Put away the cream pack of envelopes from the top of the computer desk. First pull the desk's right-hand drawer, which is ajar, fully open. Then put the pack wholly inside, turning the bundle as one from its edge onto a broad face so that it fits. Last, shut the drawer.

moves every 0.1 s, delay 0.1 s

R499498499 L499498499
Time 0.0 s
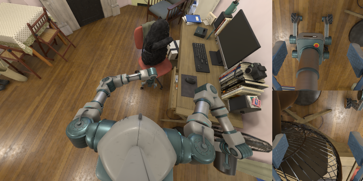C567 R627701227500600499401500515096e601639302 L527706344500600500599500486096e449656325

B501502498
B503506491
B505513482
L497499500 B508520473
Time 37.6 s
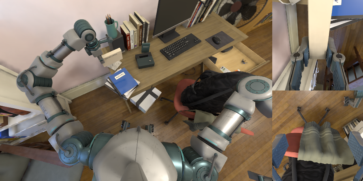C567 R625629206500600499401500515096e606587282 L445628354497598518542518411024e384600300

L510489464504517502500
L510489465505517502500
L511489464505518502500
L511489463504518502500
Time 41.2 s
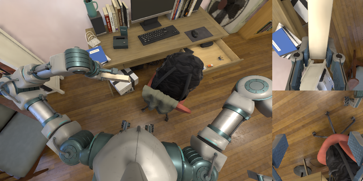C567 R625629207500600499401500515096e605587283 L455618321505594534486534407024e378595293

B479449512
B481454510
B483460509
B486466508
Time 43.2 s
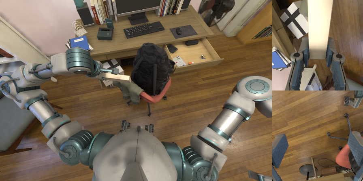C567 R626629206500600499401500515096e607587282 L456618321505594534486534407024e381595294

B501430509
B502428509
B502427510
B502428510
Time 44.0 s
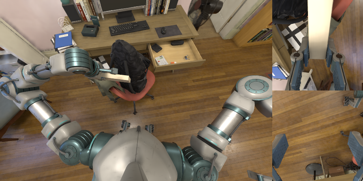C567 R625629207500600499401500515096e606587283 L455618321505594534487534407024e379595293

B501440508
B501445508
B501450507
B501456506
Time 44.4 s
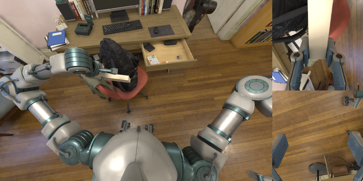C567 R624629207499600499401500515096e604587283 L455618321505594534486534407024e377595293

B501462505
B500470504
B500477503
B500485502
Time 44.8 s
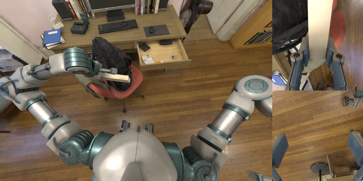C567 R624629207499600499401500515096e603587283 L454618321505594534486534407024e376596293

B500493501
B502497500
B505495500
B510489500
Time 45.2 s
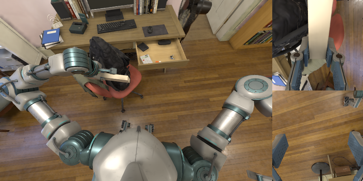C567 R623629207500600499401500515096e603587283 L454618321505594534486534407024e376596293

B514482501
B519476501
B523471501
B528468501
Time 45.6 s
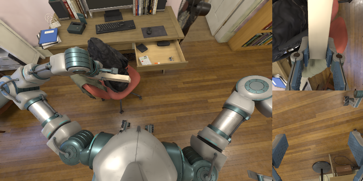C567 R626628207501600499401501515096e608587282 L456619321506594534487534407024e381595294

B531464502
B534461502
B537457502
B541454502
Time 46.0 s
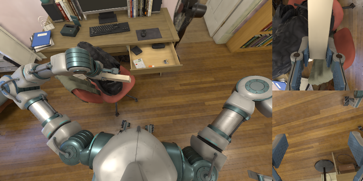C567 R626629207500600499401500515096e609587284 L456618321505594534486534407024e383595295

B543450503
B545448503
B546445502
B547444502
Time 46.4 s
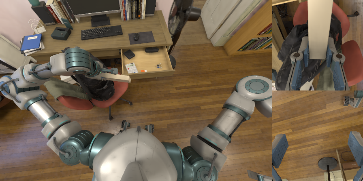C567 R626629207500600499401500515096e607587282 L456619321505594534487534407024e380595294

B548443502
B548444503
B547445503
B546446502
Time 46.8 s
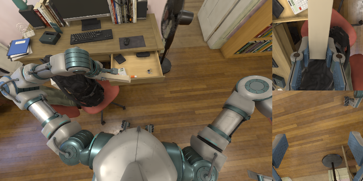C567 R625629207500600499401500515096e609587285 L455618321505594534486534407024e382595295

B545448502
B543450502
B541452502
B538455502
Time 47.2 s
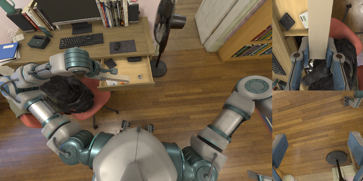C567 R625629207500600499401500515096e605587282 L455618321505594534486534407024e378595293

B536458502
B532463502
B529467502
L497499498500500499500 B525471501
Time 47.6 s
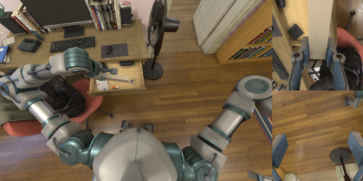C567 R624629207499600499401500515096e604587282 L455618321505594534486534407024e377595293

B520476501
B515482501
B511487501
B507492500
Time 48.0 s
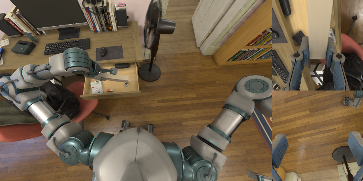C567 R624629207500600499401500515096e604587282 L454618321505594533486534407024e376596293

hold
hold
hold
L499498499
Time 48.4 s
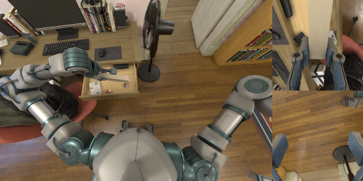C567 R624629207500600499401500515096e604587283 L454618321505594534487534407024e377596293

hold
hold
hold
hold
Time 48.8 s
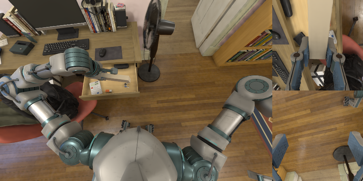C567 R625629207500600499401500515096e606587282 L455618321505594534487534407024e379595293

hold
L497504504501499500500
L494511510503499500500
L491521519506498499500
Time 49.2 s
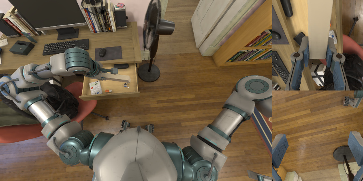C567 R625629207500600499401500515096e606587283 L455619322505594534487534407024e378596294

L487530527508496499500
L485536532509496499500
L484537533510496500500
L484537533510496500500
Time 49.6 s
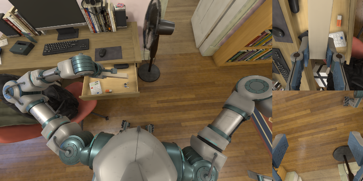C567 R625629207500600499401500515096e606587283 L451632333504590543491543410024e374604291

L484537534510496499500
L484537534510496499500
L484537534510496499500e497515495
L485538534510496500500
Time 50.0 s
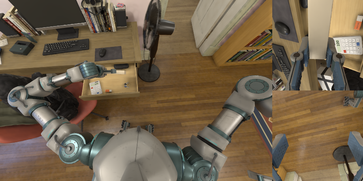C567 R625629207500600499401500515096e606587283 L444648348501583555497555417024e370613287

L484537534510495500500
L485538534510495499500
L486538532510496499500
L488539528508497499500
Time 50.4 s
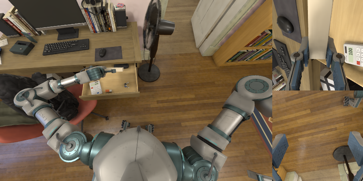C567 R625629207500600499401500515096e606587283 L437668364496574567503567426024e371622288

L492539524506498500500
L495540520
L498541516e511514511
L499539514
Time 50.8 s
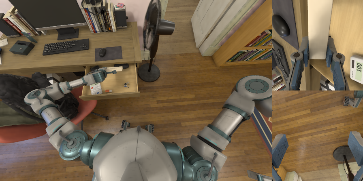C567 R625629207500600499401500515096e606587283 L435683374495570572505572430024e373628290

L499537513
L499533510
L500526507
L501518503
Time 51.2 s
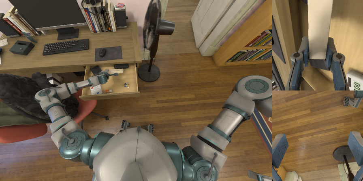C567 R625629207500600499401500515096e606587282 L434701380495570572504572431024e379635294

L500511500500500499505
L500507499
L500505498500500500510
L500505497501500500507
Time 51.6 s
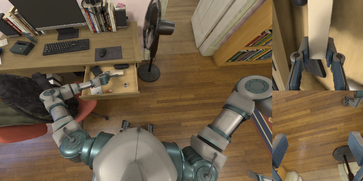C567 R625629207500600499401500515096e606587282 L434707380495570572505572430024e380637294

L500507496501500500509
L500508496500500500500
L500508496500500500521
L500508496500500500500
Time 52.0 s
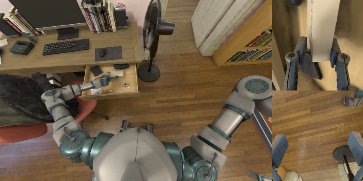C567 R625629207500600499401500515096e606587282 L434710379495569572505572431042e380639294

L500508495499500500506
L500506494498500500500
L500504493496500499500
L501503491493500499500
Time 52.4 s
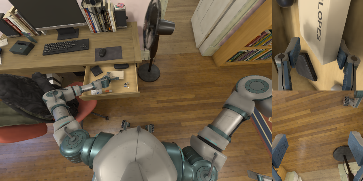C567 R625629207500600499401500515096e606587282 L434714377495570571505571430058e380641294

L501501490492500499500
L501501490491500500500e501492505
L500501490492500500500
L500500493494500499500
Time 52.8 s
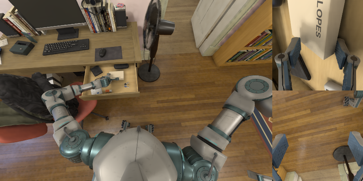C567 R625629207500600499401500515096e606587283 L435715374496578563505563422058e380638295

L500500495496500499500
L500499497498500500500
hold
hold
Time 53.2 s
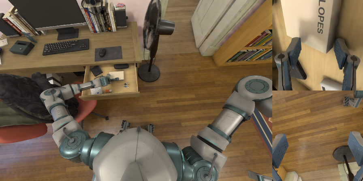C567 R625629206500600499401500515096e606587282 L435716371496582558506558419058e380637295

L500494496499500500500
L500487492498500500485
L501477487497500500500
L502468481496500499470
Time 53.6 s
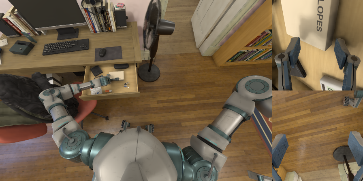C567 R625629206500600499401500515096e606587282 L435713370496583556506556418058e379636294

L502462475495500499500
L504459471494500500487
L508465467494500500500
L513473464494500500494e495487497
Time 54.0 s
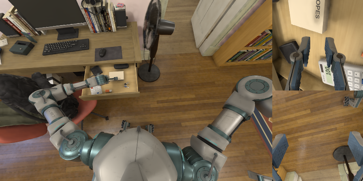C567 R625629206500600499401500515096e606587282 L436697358496587550506550413018e373628289

L519484460495500500500
L524493457496500500496
L527499454497500500500
L528500453497500499500
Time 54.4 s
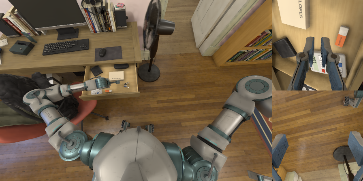C567 R625629206500600499401500515096e606587282 L443691344497589545506545411008e373626289

L527501454497500499500
L527503455497500500492
L524509461499500500500e520513518
L519515469502500500500
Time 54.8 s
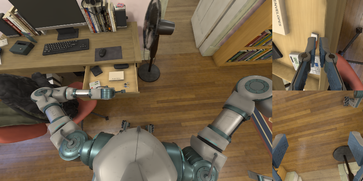C567 R625629207500600499401500515096e606587283 L456692322497591541506541409000e380632296

L512524480505500500500
L506532490508500501500
L502534497510500501500
L500530500509500500500
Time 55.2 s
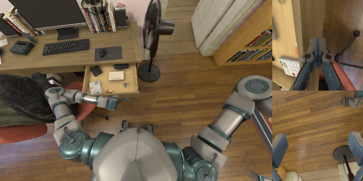C567 R625629207500600499401500515096e605587283 L460702315496588548506548412000e384640298

L500522501507500500500
L499514501505500500500
L499506500
hold
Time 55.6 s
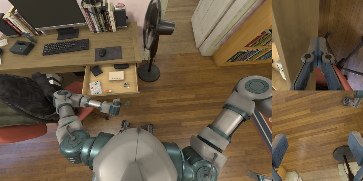C567 R625629207500600499401500515096e605587282 L460713315496582557506557418000e386648297

hold
L499499501
L499499504
L498498509
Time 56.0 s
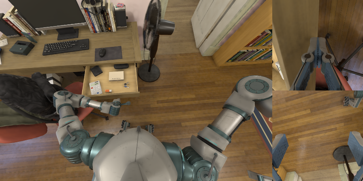C567 R625629207500600499401500515096e605587283 L460713316496582557506557418000e386647297

L498498513e500492503
L497499519e500490504
L497499526
L496498535
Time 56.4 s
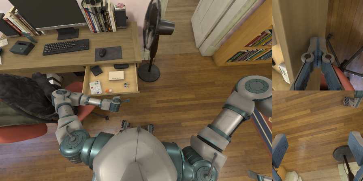C567 R625629207500600499401500515096e605587283 L460713323496582557506557418000e386645298

L495498542
L495498546
L495498547
L495497548e506490509
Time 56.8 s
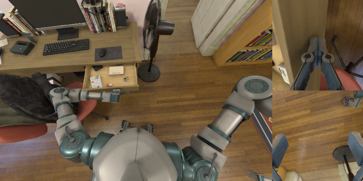C567 R625629207500600499401500515096e605587283 L458714342496583556506556417000e386641300

L494497548e508491510
L495497548e509493510
L495497548
L495496548
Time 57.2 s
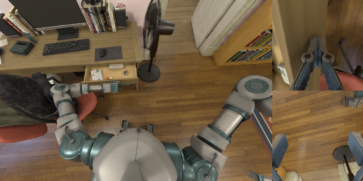C567 R625629207500600499401500515096e605587283 L457714359496583556506556417000e389638303

L495496548
L495496548
L495496547
L495497546e522497514
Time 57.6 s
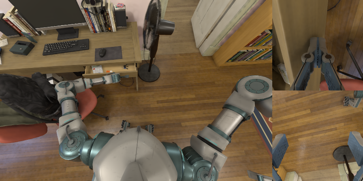C567 R625629207500600499401500515096e605587283 L456714378496583556506556417000e395637307

L495497546
L496497541
L496497534
L497497525
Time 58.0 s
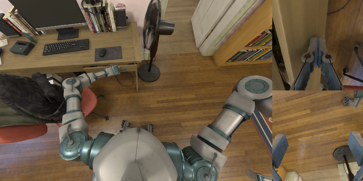C567 R625629207500600499401500515096e605587282 L454714396496583556506556418000e404637312

L497497519501500500500
L498497515
L498497511
L499497507
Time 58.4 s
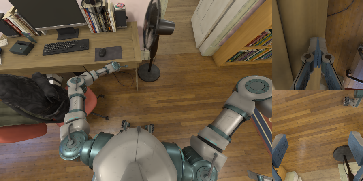C567 R625629206500600499401500515096e605587282 L454714404496583556506556417000e410637314

L499497505
hold
hold
hold
L499495500
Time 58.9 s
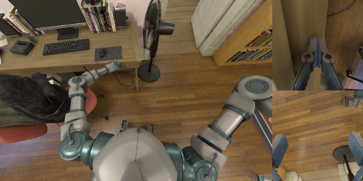C567 R625629206500600499401500515096e605587282 L454714405496583556506556417000e411638315

L499493496
L500489488
L500488479
L501484474
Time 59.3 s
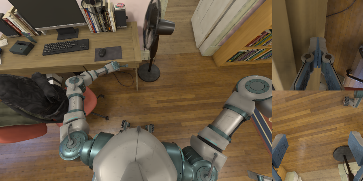C567 R625629206500600499401500515096e605587282 L454710400496582557506557418000e406636313

L501482471500500500531e481489494
L501479470e481487493
L501477470500500500540
L501474470500500500540
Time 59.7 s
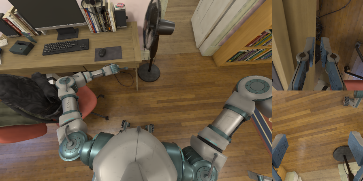C567 R625629206500600499401500515096e606587282 L455702388496582558506558419029e397631310

L501474470499500500540
L501476474499500500540
L501480478499500500527
L501486484
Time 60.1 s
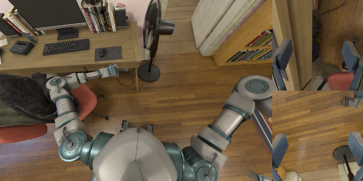C567 R625629206500600499401500515096e606587282 L455692378496582557505557418096e391627307

L501490489
L500495494
hold
hold
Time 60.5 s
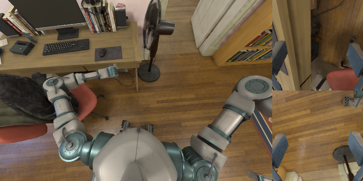C567 R625629206500600499401500515096e606587282 L456690375496582557505557418096e390626306

hold
hold
hold
hold
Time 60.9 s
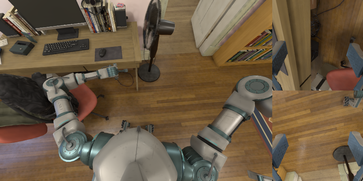C567 R625629206500600499401500515096e606587282 L456690375496582557505557418096e390626306

hold
hold
hold
hold
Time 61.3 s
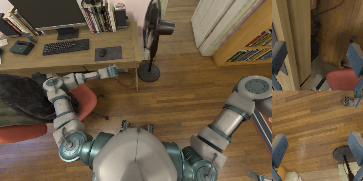C567 R625629206500600499401500515096e606587282 L456690375496582557505557418096e390626306

done
